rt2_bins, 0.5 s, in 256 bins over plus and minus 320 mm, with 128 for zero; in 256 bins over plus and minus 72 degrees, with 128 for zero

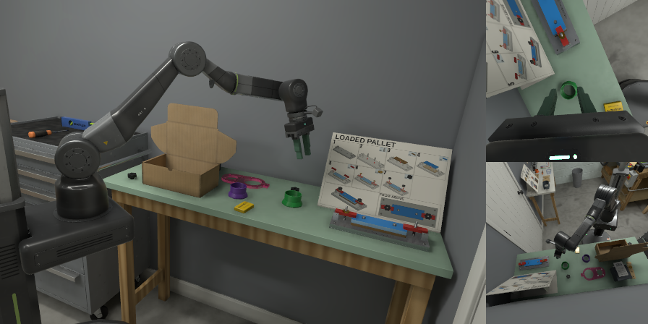R 702 -350 1076, 14 -23 -96, -99 -6 -13, 40. Base. Camera -228 -994 1382, 67 68 -30, 73 -68 7

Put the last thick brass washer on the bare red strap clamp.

0 128 129 128 128 128 128 163 121 150 148
